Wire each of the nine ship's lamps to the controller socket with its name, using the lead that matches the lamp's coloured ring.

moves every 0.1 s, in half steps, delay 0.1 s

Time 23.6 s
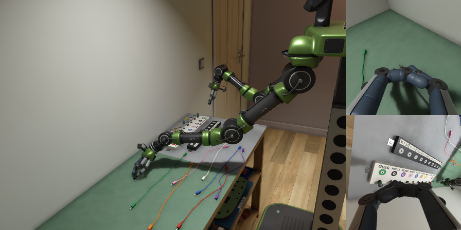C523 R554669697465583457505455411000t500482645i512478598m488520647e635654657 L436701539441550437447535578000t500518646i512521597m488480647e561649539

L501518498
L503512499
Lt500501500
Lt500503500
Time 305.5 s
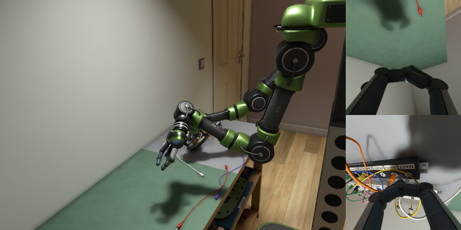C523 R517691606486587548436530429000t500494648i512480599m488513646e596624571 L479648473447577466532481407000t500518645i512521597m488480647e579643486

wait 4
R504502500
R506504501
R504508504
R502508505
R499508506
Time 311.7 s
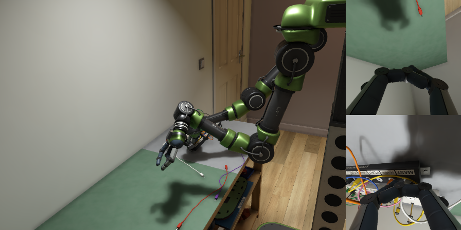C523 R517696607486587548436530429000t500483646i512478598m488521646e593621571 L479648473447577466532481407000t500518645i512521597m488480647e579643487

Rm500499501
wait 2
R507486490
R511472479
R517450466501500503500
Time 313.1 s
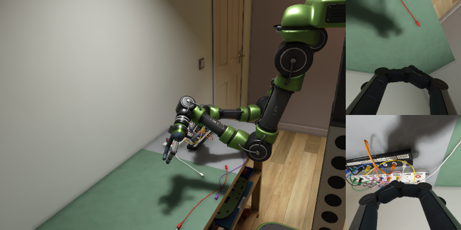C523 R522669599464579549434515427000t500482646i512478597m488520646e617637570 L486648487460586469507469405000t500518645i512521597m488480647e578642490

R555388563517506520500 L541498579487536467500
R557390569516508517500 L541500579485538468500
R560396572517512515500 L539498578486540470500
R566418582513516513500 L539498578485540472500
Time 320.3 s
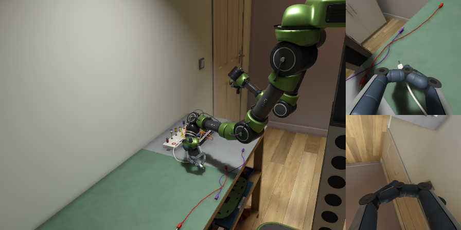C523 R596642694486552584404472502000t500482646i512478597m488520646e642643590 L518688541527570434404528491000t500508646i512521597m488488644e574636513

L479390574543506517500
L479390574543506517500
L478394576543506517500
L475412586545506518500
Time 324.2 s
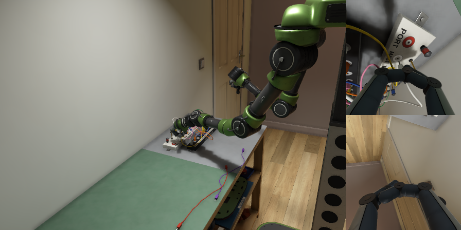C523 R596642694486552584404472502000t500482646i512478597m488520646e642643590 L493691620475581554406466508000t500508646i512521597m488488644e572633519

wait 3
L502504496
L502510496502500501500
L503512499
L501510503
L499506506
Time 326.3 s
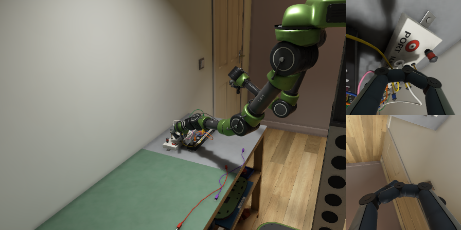C523 R596642694486552584404472502000t500482646i512478597m488520646e642643590 L493696621475580555407465508000t500508646i512521597m488488644e571631522

L502528496
L499526497
hold
L500520496
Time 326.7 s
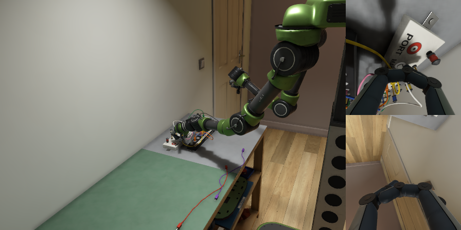C523 R597642694486552584404471502000t500482646i512478597m488520646e642643590 L493697621475580555407465508000t500507645i512521597m488488643e570630523

hold
hold
hold
L500508496
L500500496
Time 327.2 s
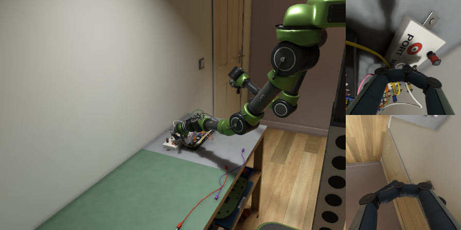C523 R597642694486552584404472502000t500482646i512478597m488520646e642643590 L493698621475579555407465508000t500508645i512521597m488489643e570630523

L500494496
L500492496
L500492496
hold
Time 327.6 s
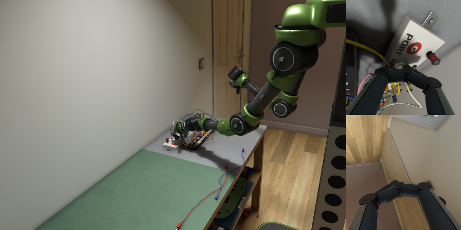C523 R596642694486552584404472502000t500482646i512478597m488520646e642643590 L493697621475580554406466508000t500507646i512521597m488488644e571631522

hold
L501494498
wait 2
Lt500513500m500490499
Lt500511498m500492498
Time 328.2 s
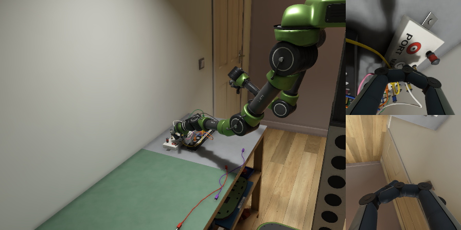C523 R596642694486552584404472502000t500482646i512478597m488520646e642643590 L493697621475580554406466508000t500509645i512521597m488487644e571631522

Lt500510497m500492498
Lt500506500m500493501
Lt500501501m500497503
Lt500499502m500501503
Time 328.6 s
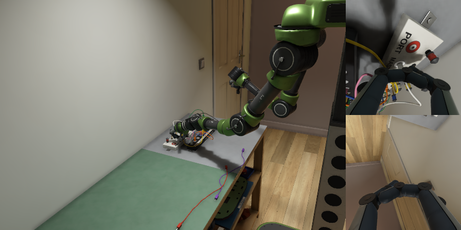C523 R596642694486552584404472502000t500482646i512478597m488520646e642643590 L493696621475580554406466508002t500519644i512521597m488479643e571631522

Lm500502503
hold
hold
hold
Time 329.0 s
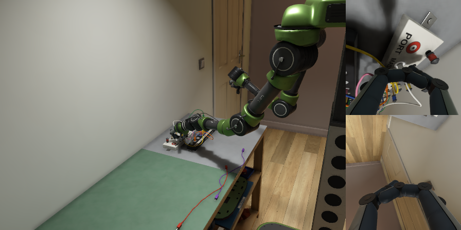C523 R596642694486552584404472502000t500482646i512478597m488520646e642643590 L493697621475580554406466508000t500518645i512521597m488480646e571631522

hold
L504486487
L509470473502498501500
L513446462505496498500
L515426456513492493500
L515416461521484486500
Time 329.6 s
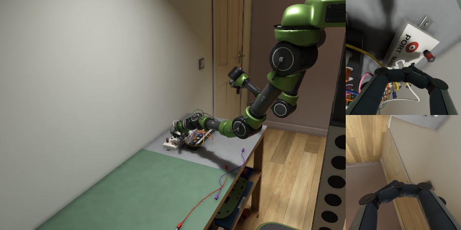C523 R596642694486552584404472502000t500482646i512478597m488520646e642643590 L494690616475579556406466505000t500518645i512521597m488480646e575635515

L514416467530478481500
L510420476533476479500
L506424479535474479500
L505426476536472478500
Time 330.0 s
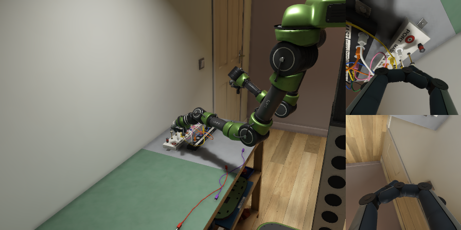C523 R596642694486552584404472502000t500482646i512478597m488520646e642643590 L496678612475573564403476490000t500518645i512521597m488480646e579639508

L505432467538472479500
L505440453538472479500
L504454442537472480500
L504470433537472480500
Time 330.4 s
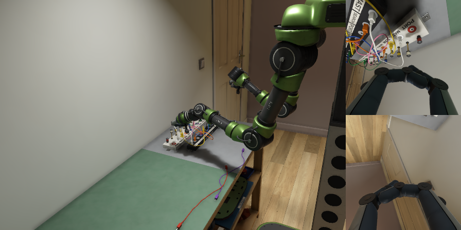C523 R596642694486552584404472502000t500482646i512478597m488520646e642643590 L497667607473561574405492471000t500518645i512521597m488480646e583642502

L505484427538472481500
L505496422538472481500
L505500422538472481500
L504502420538472483500
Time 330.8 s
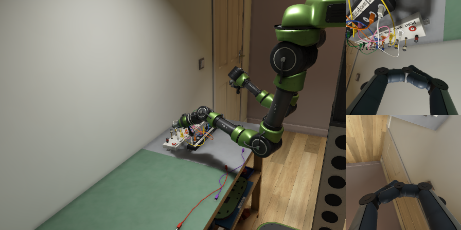C523 R596642694486552584404472502000t500482646i512478597m488520646e642643590 L497664595466548581410510457000t500518645i512521597m488480646e590644492

L505500422538472483500
L506502420539470484500
L507502423539470484500
L505502422539470484500
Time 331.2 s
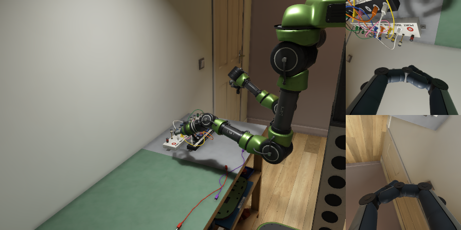C523 R596642694486552584404472502000t500482646i512478597m488520646e642643590 L498664583457534584420529447000t500518645i512521597m488480646e597645483

L505500422538470486500
L505502422538470486500
L507500423538470486500
L507502423538472486500
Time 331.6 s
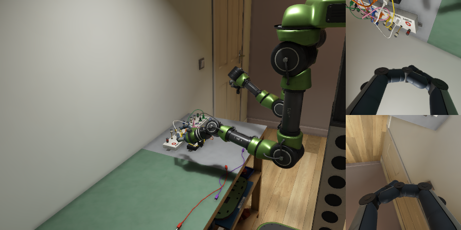C523 R596642694486552584404472502000t500482646i512478597m488520646e642643590 L498664570445520581433548443000t500518645i512521597m488480646e605645475

L507500423538470486500
L506502425540470487500
L506502425539470488500
L504502424539470488500
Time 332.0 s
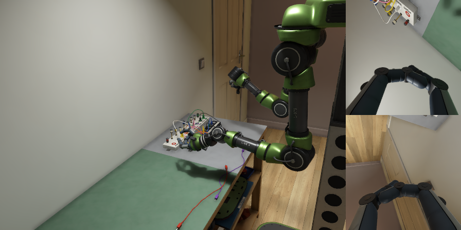C523 R596642694486552584404472502000t500482646i512478597m488520646e642643590 L499664558433507574447565446000t500518645i512521597m488480646e612644470

L506500425539470488500
L506500425539470488500
L506500425539470488500
L506500425539470488500
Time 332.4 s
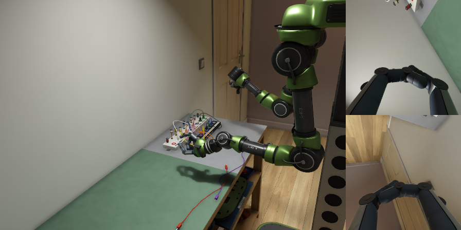C523 R596642694486552584404472502000t500482646i512478597m488520646e642643590 L499664545422497562461580454000t500518645i512521597m488480646e619642466

L506500425538468490500
L506502425540468491500
L505500427540468491500
L505500427540468491500
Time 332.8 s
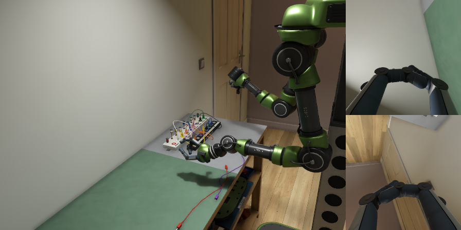C523 R596642694486552584404472502000t500482646i512478597m488520646e642643590 L500664533412490546473591467000t500518645i512521597m488480646e624641463

L505500427539468493500
L506500425539468493500
L505500427539470493500
L504498426539470493500
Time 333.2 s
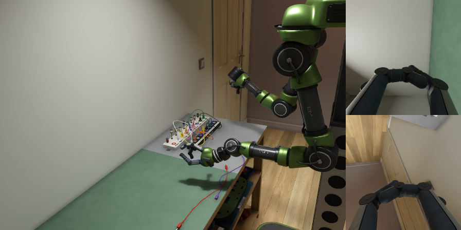C523 R596642694486552584404472502000t500482646i512478597m488520646e642643590 L500664520405486526482597485000t500518645i512521597m488480646e629639462

L505500427539468493500
L504498426539468493500
L505498427539468493500
L504498426538468495500
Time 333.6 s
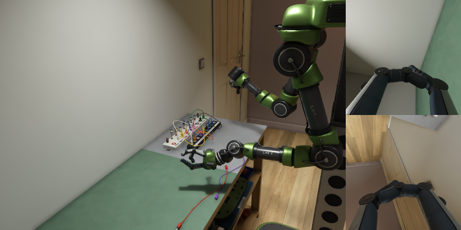C523 R596642694486552584404472502000t500482646i512478597m488520646e642643590 L501664508401487506487599504000t500518645i512521597m488480646e633638462

L505498427538468495500
L504498426540468496500
L504498426540468496500
L504500426540466496500
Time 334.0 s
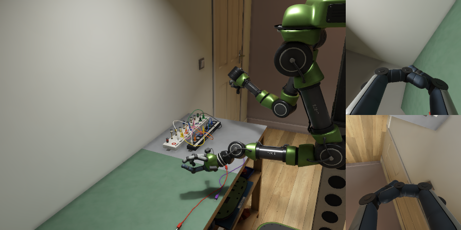C523 R596642694486552584404472502000t500482646i512478597m488520646e642643590 L501664496401491486488596524000t500518645i512521597m488480646e636637464

L503504428539466497500
L504510439533470496500
L504510462523482498500
L503506481
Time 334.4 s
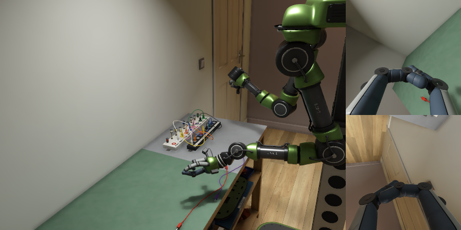C523 R596642694486552584404472502000t500482646i512478597m488520646e642643590 L502665484406498467484590541000t500518645i512521597m488480646e638637468

hold
hold
hold
hold
L502488510491506500500
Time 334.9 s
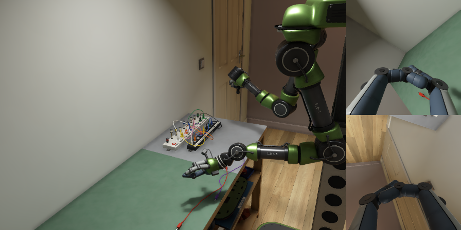C523 R596642694486552584404472502000t500482646i512478597m488520646e642643590 L502666483406499465483588544000t500518645i512521597m488480646e638636468

L504480520484512501500
L504480520486512502500
hold
hold
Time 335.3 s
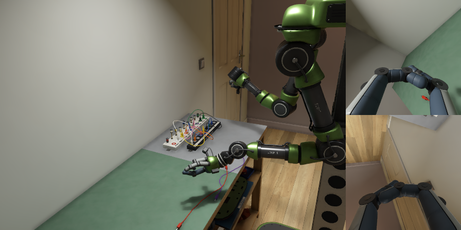C523 R596642694486552584404472502000t500482646i512478597m488520646e642643590 L502663486404497471485591538000t500518645i512521597m488480646e638636467

hold
hold
L497504487512490499500
L492512476522480500500
L489516468531474500500
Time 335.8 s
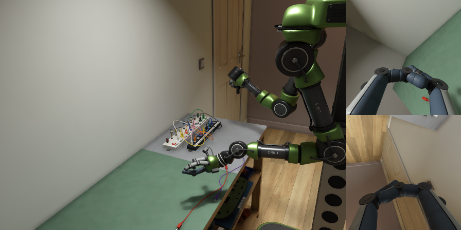C523 R596642694486552584404472502000t500482646i512478597m488520646e642643590 L501664484406498467483589542000t500518645i512521597m488480646e637637467

L487518464536472500500
L487518462537470498500
L487518462536470500500
L489516468534472499500
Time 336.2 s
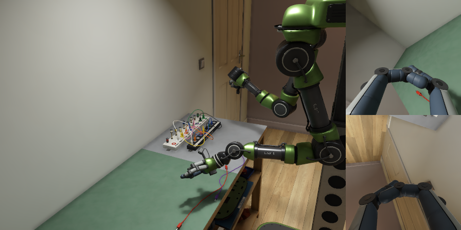C523 R596642694486552584404472502000t500482646i512478597m488520646e642643590 L499667479411505454477581554000t500518645i512521597m488480646e634638470

L494512477523480498500
hold
L501502494504496500500
hold
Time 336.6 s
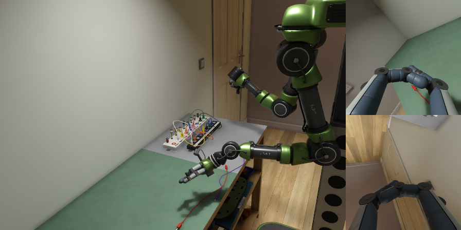C523 R596642694486552584404472502000t500482646i512478597m488520646e642643590 L498669476417512446471574561000t500518645i512521597m488480646e632639471

hold
hold
L504496506493506501500
L505492512488510501500
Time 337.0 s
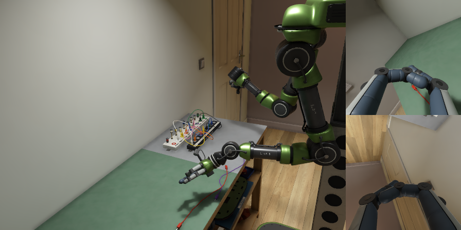C523 R596642694486552584404472502000t500482646i512478597m488520646e642643590 L498669476417512446471574561000t500518645i512521597m488480646e632639471

L506492510488510501500
hold
L502498501
hold
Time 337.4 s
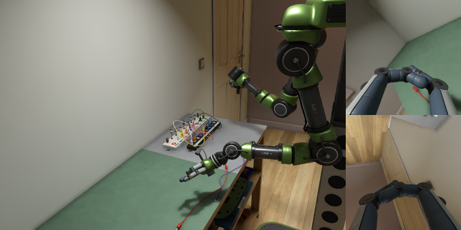C523 R596642694486552584404472502000t500482646i512478597m488520646e642643590 L499668477414509449473577558000t500518645i512521597m488480646e633639470

hold
hold
L501502498
L501504498
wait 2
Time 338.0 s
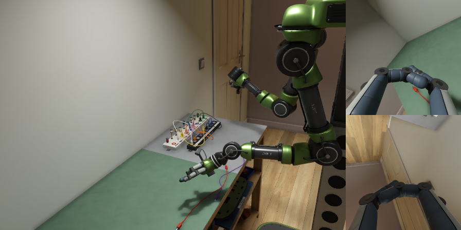C523 R596642694486552584404472502000t500482646i512478597m488520646e642643590 L499668477414509449473577558000t500518645i512521597m488480646e633639470

hold
hold
L501502498
L501506498
hold
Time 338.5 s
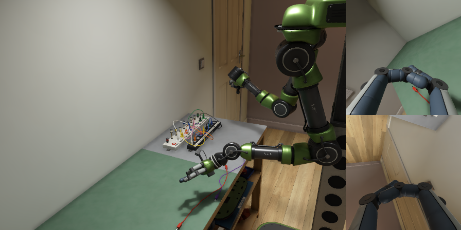C523 R596642694486552584404472502000t500482646i512478597m488520646e642643590 L499669477414509449473577558000t500518645i512521597m488480646e633639470

hold
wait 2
L503502499
L503504499
hold
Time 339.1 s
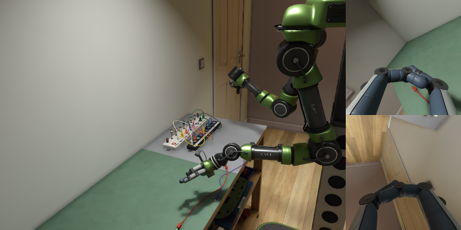C523 R596642694486552584404472502000t500482646i512478597m488520646e642643590 L499670477414509449473577558000t500518645i512521597m488480646e633639470

hold
hold
L501500498t500490499m500509500
Lt500484496m500517494
Lm500517494
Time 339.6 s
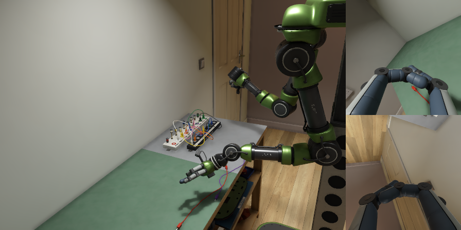C523 R596642694486552584404472502000t500482646i512478597m488520646e642643590 L499670477414509449473577558000t500509644i512521597m488488645e633639470

Lm500515494
Lt500497499
Lm500507497
hold
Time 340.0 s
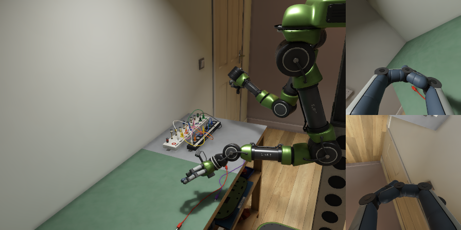C523 R596642694486552584404472502000t500482646i512478597m488520646e642643590 L499670477414509449473577558000t500504643i512521597m488497642e633639470

hold
hold
Lt500513503m500484505
hold
Lt500511502m500485504
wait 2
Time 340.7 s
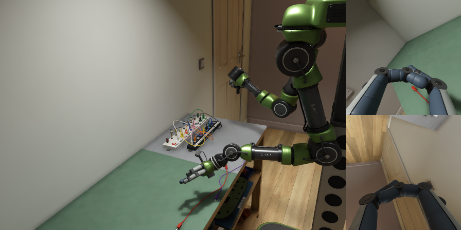C523 R596642694486552584404472502000t500482646i512478597m488520646e642643590 L499670477414509449473577558000t500517645i512521597m488481646e633639470

Lm500499500
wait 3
L504482500
L507468499
L506468496503498499500
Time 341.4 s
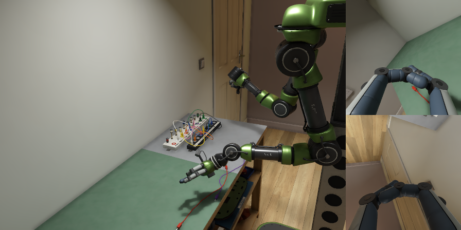C523 R596642694486552584404472502000t500482646i512478597m488520646e642643590 L499668477414508449473577558000t500517645i512521597m488480647e633639470

hold
hold
L502498496
hold
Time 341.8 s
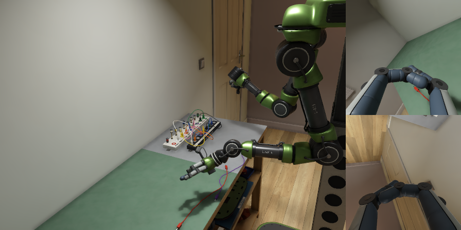C523 R596642694486552584404472502000t500482646i512478597m488520646e642643590 L499666477415510449473576559000t500517645i512521597m488480647e634638470

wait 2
L503506521491508500500
L503512539482516500500
L503512539482516500500
hold
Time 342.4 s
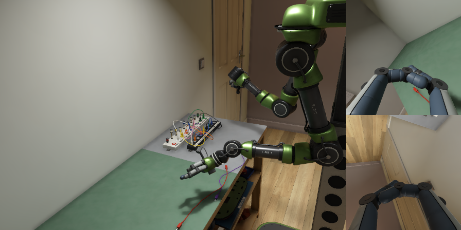C523 R596642694486552584404472502000t500482646i512478597m488520646e642643590 L500667482411506454477581554000t500517645i512521597m488480647e633638468

L500502509
hold
hold
hold
L496506485512490499500
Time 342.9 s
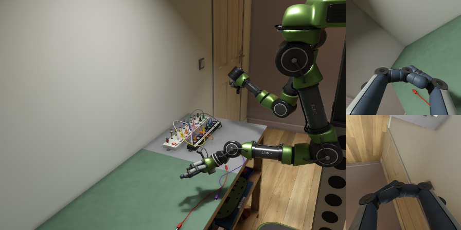C523 R596642694486552584404472502000t500482646i512478597m488520646e642643590 L499668483411505455478581554000t500517645i512521597m488480647e633639468

L492514471522482500500
L489520459531474500500
L488522456534470499500
L488522456534470499500
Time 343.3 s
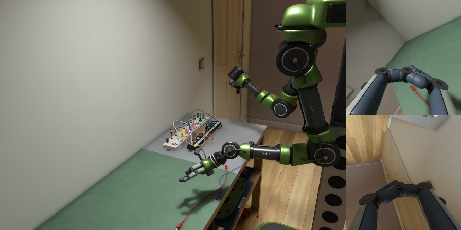C523 R596642694486552584404472502000t500482646i512478597m488520646e642643590 L498671476418514444469572563000t500517645i512521597m488480647e631640470

L490520462531474500500
L494514472522482500500
hold
hold
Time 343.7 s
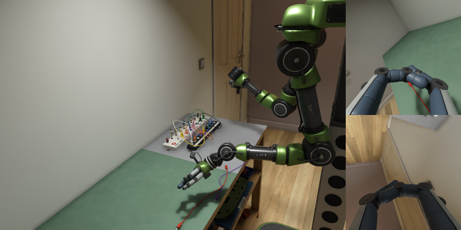C523 R596642694486552584404472502000t500482646i512478597m488520646e642643590 L497674472424521438463564567000t500517645i512521597m488480647e629641473

hold
hold
L504496506493506501500
L506492514487510500500
L510488521482516500500
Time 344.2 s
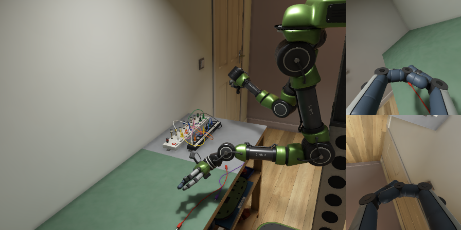C523 R596642694486552584404472502000t500482646i512478597m488520646e642643590 L497673473423520439464565567000t500517645i512521597m488480647e629641472

L510486521482516500500
L508490515487512500500
hold
hold
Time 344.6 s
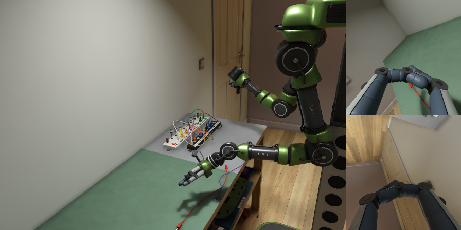C523 R596642694486552584404472502000t500482646i512478597m488520646e642643590 L498671476419515444469571563000t500517645i512521597m488480647e630640471

hold
hold
L501502498
L501504498
L501504498
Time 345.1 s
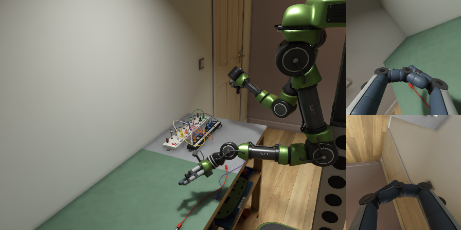C523 R596642694486552584404472502000t500482646i512478597m488520646e642643590 L498672476419515444469571563000t500517645i512521597m488480647e630640471

hold
hold
hold
L501502498
L501504498
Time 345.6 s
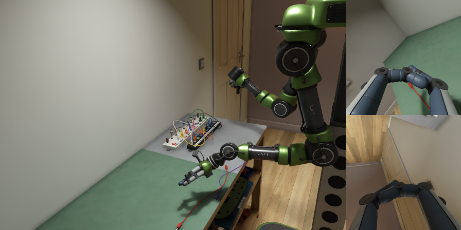C523 R596642694486552584404472502000t500482646i512478597m488520646e642643590 L498672476419515444469571563000t500517645i512521597m488480647e630640471

hold
L503502499
hold
hold
hold
